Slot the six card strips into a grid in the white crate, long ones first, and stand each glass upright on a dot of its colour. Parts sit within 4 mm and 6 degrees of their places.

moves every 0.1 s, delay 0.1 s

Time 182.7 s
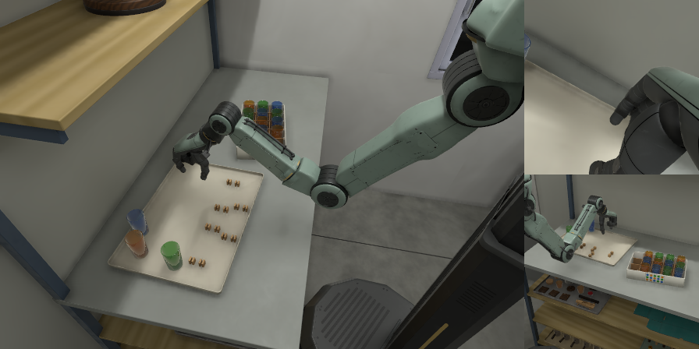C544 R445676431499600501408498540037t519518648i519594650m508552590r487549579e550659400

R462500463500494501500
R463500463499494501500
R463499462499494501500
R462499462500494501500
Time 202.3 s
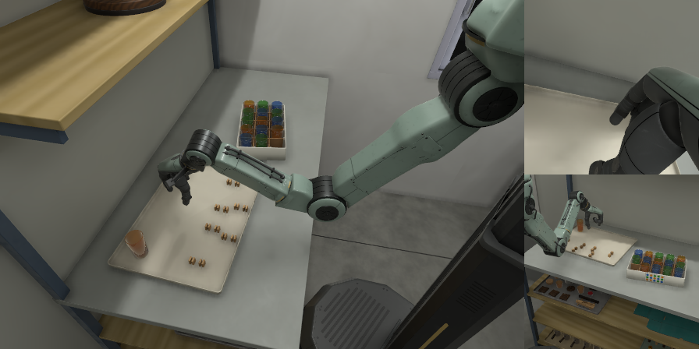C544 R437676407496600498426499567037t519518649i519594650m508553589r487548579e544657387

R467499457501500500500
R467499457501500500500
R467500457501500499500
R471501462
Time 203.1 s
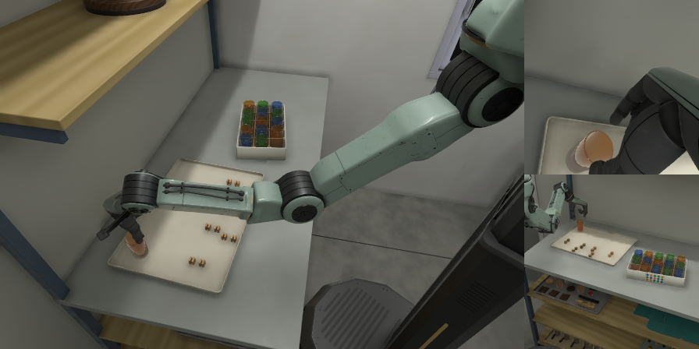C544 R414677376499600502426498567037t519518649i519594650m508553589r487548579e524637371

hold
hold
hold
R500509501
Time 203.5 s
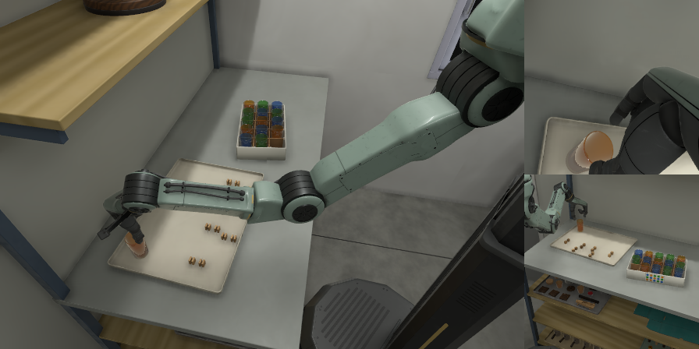C544 R414677376499600501426498567037t519518649i519594650m508553589r487548579e524637371

R501517501
R501518501
R500515500t500502500i500498500
R500511500t500505500i500495500
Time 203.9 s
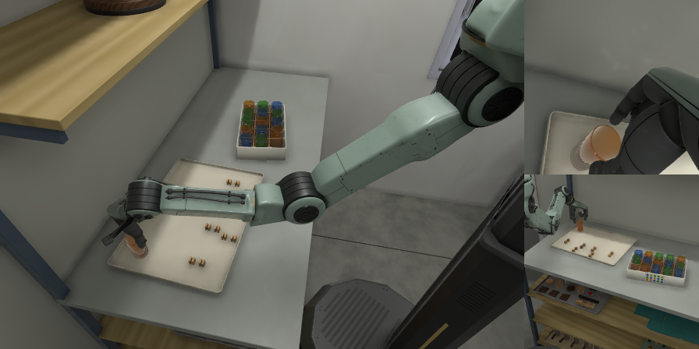C544 R414683377499600501426498567037t519518649i519594650m508553589r487548579e525638371

R501507500t500505500
Rt500505500i500495500
Rt500504500i500495500
Rt500504500i500495500
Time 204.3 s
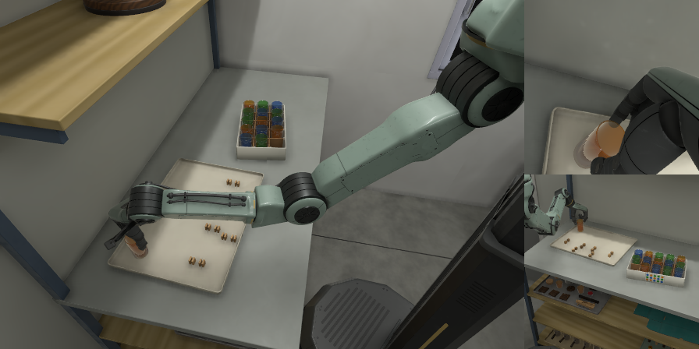C544 R414686377499600501426498567029t519523649i519589650m508553589r487548579e525639371

R500500500t500504500i500495500
Rt500502499i500497499
Rt501507499i501493499m500500498r500500498
Rt501512498i502488498m500500496r500500496
Rt501513498i502488498
R500497500t501514498i502487498m500500496r500500496
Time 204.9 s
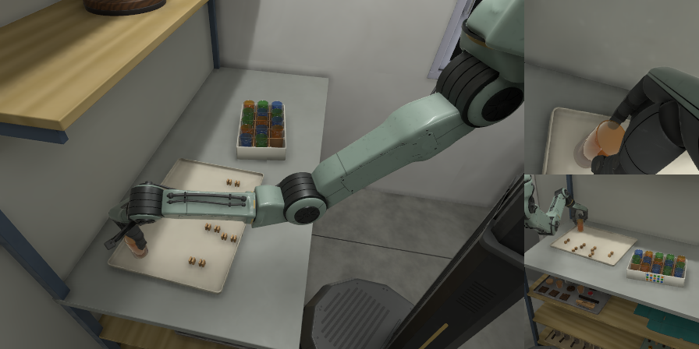C544 R414686376498600501426498567025t519525649i520585650m508553586r487548577e525639371

R500485500m500500496r500500497
R502472502r500500497
R510464510i501487497m500500496r500501497
R518462520500501500500
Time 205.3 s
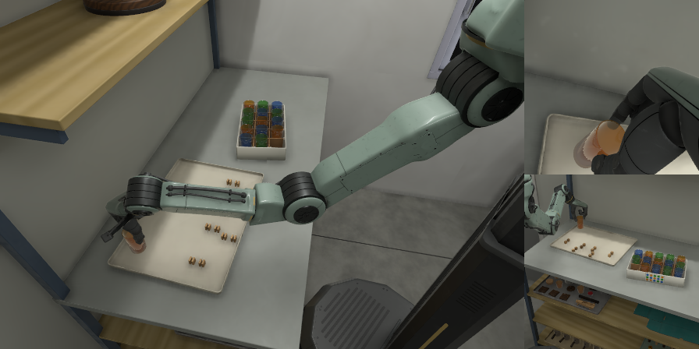C544 R415678377498600501426498567025t519525649i520585650m508553582r487549573e525638371

R526470529m500500496r500501497
R531479535
R534487538500501499500m500500497r500501497
R535490538
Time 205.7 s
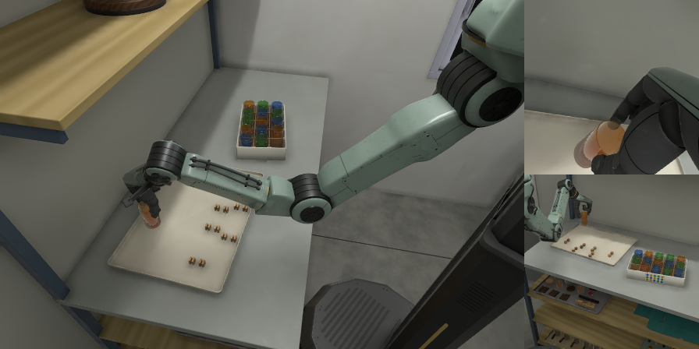C544 R427665390497600501426497567025t519525649i520585650m509553578r487550570e530645377

R535494538500501499500m500501498r500501498
R535496539
R536497540500501499500
R536499540
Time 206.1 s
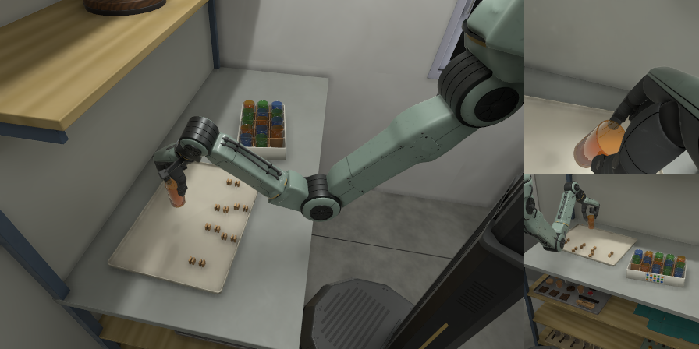C544 R442663407497600501427497568025t519525649i520585650m508554576r487551567e539653385

R536500539501501499500
R536500539
R535500539500501499500
R535500539
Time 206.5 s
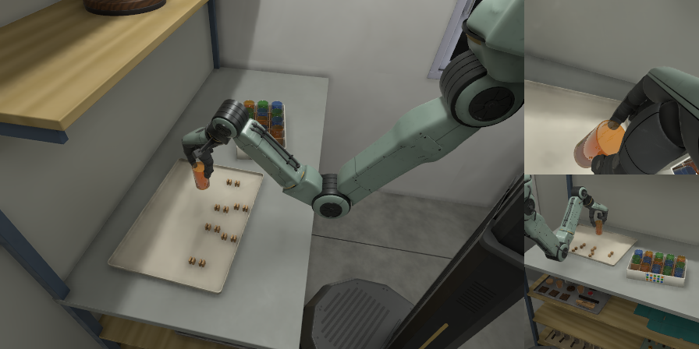C544 R458662425497600502428497569025t519525649i520585650m508554576r487551567e549660392

R535500539500501499500
R535500539
R535500538500501499500
R535500538500502499500
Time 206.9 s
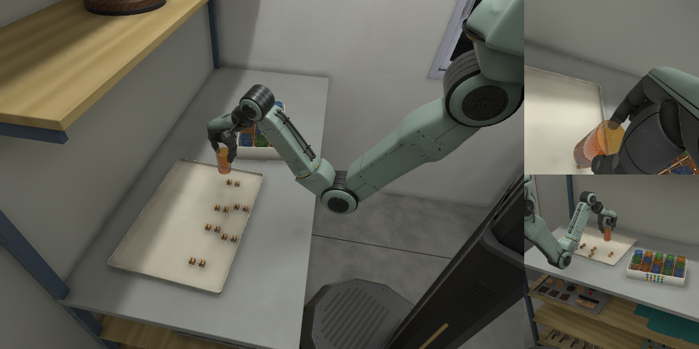C544 R474662442498600501429498570025t519525649i520585650m508554576r487551567e558664399

R535500539
R535500538501501500500
R534500538
R535500539
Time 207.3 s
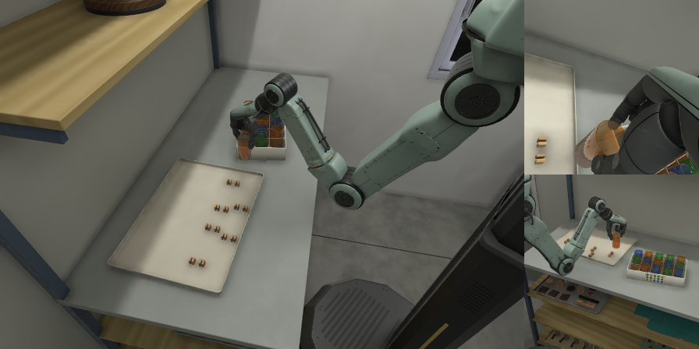C544 R490662459498600501430497571025t519525649i520585650m508554576r487551567e566666406

R535500538500501499500
R534499538
R534499538500501500500
R534500537
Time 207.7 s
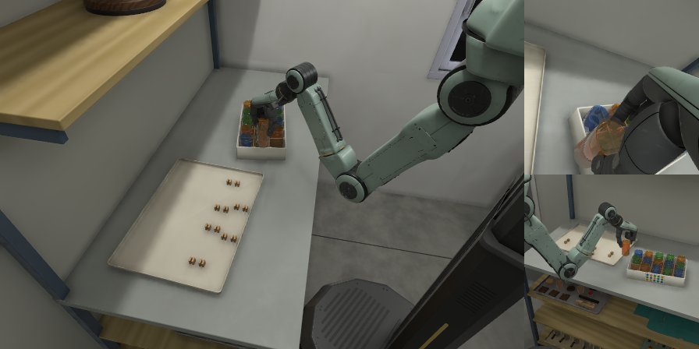C544 R505662477498600501431498572025t519525649i520585650m508554576r487551567e573666413

R529502532501501500500
R521502524
R511501512500501499500
R503500503
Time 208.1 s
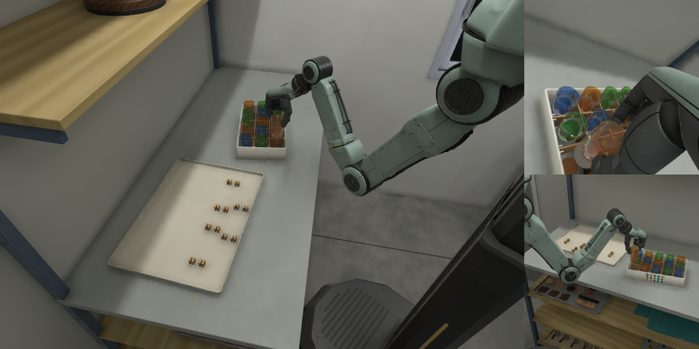C544 R517663489498600501431497573025t519525649i520585650m508554576r487551567e578666418

hold
hold
hold
R500513500501500499500
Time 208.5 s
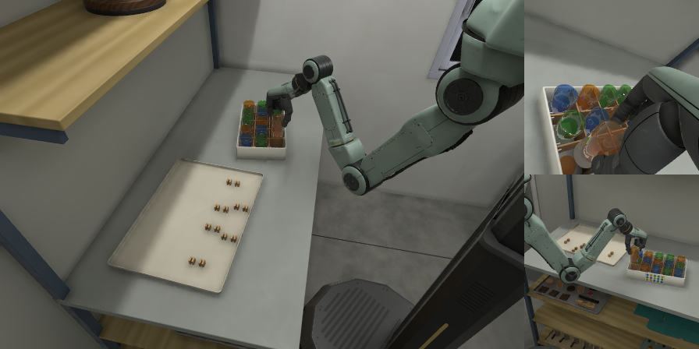C544 R517663489498600501432498573025t519525649i520585650m508554576r487551567e578666419

R500526499
R500534499
R500536500
R500533500
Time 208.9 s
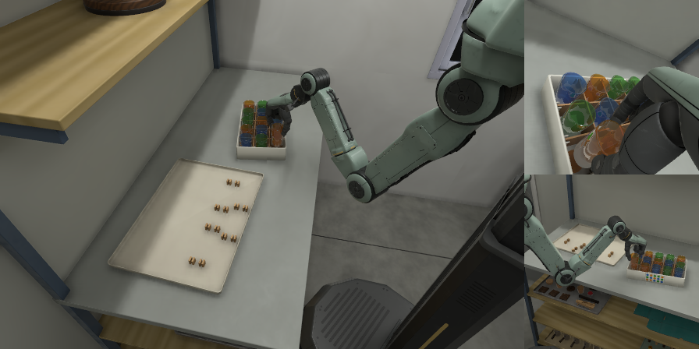C544 R517675489500600502431498573025t519525649i520585650m508554576r487551567e581668414

R500526500
R500517500
R500509500
hold
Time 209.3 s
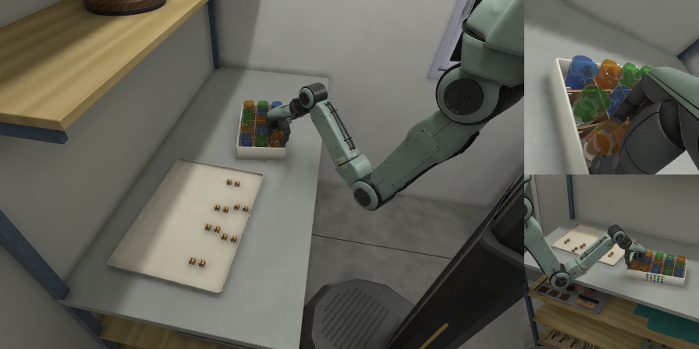C544 R517685489499600502432498573025t519525649i520585650m508554576r487551567e585671409

hold
Rt501510498i502490498r500501500
Rt500503500i500497500r500501500
Rt500499500i500501500r500499500
Rr500499500
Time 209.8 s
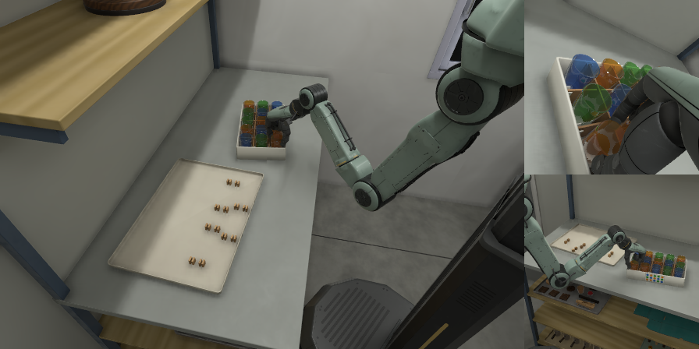C544 R517685489499600502432498573027t519524649i520586650m508554576r487552567e585671408

Rt500499500i500501500
Rt500499500
Rt500497500i500503500
Rt500493500i500507500m500499504r500499504
R500499500t501491500i500507500m500499507r500499506
R500489500t501491500r500500508
R501475499t501491500m499500507r500499507
